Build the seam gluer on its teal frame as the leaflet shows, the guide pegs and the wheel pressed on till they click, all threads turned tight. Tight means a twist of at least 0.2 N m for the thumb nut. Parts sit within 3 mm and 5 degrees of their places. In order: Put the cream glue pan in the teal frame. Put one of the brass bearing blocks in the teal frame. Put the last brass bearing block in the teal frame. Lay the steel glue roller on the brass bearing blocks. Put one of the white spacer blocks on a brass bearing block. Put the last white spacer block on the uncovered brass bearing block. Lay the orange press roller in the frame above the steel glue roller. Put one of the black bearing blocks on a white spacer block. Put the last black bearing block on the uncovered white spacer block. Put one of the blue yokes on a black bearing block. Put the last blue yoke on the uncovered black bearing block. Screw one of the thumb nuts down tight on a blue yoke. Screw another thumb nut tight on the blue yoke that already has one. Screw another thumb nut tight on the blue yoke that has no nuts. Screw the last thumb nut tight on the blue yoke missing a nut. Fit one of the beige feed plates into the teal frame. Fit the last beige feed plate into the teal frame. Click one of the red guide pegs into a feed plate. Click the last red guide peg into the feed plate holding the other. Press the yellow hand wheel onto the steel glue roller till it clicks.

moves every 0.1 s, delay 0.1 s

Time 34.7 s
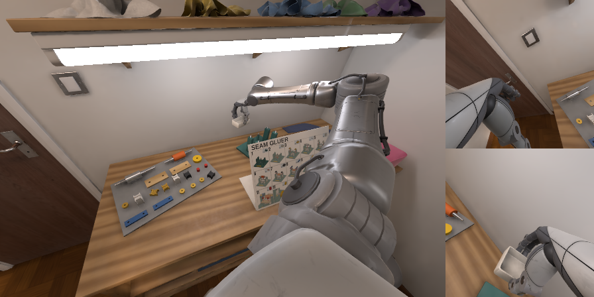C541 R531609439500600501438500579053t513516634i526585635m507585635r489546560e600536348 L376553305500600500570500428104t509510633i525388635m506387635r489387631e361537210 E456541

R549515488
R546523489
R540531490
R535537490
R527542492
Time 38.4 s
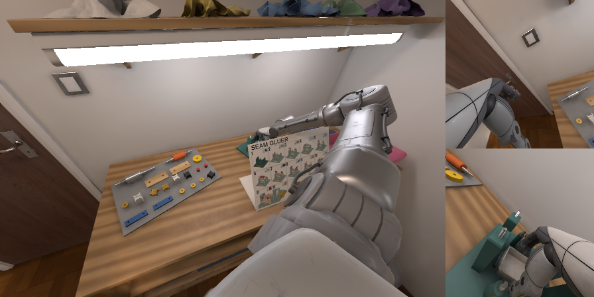C541 R561651432500600500438500579064t512511634i526591635m507590635r489544564e603548347 L376553305500600500570500428104t509510633i525388635m506387635r489387631e361537210 E456541

Rr500499505
Rr500499503
Rr500500502
R500494499t501504500i500496500m500496500
R500485498t501507500i500493500m500493500
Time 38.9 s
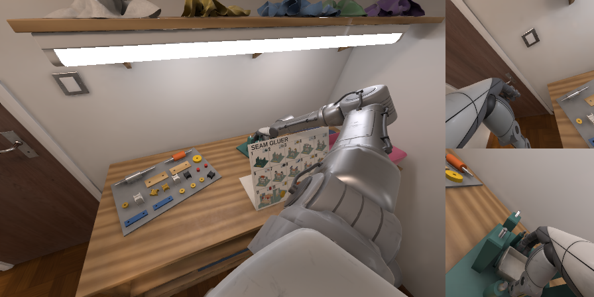C541 R561651432500600500438500579063t512511634i526591635m507590635r489543571e603548347 L376553305500600500570500428104t509510633i525388635m506387635r489387631e361537210 E456541

R498472498t502510500i500490500m500490500
R497458497500499500500t502511500i500490500m500493500
R494448495500497500500t500503500i499498500m500498500
R491443493500495500500t500498500i499500500m500499500
R485444490500493500500t500499500i500498500m500496500
